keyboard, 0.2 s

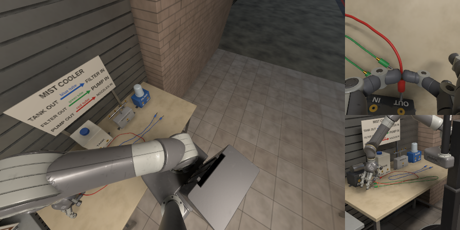R -539 837 -32, -1 100 0, -39 0 -92, 0, tips 0 -14 158, 30 95 176, 0 9 160, -30 95 176. Base. Camera 917, 0 84 54, 100 0 0

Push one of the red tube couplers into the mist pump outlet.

> a11 f11 s15 e6 x1
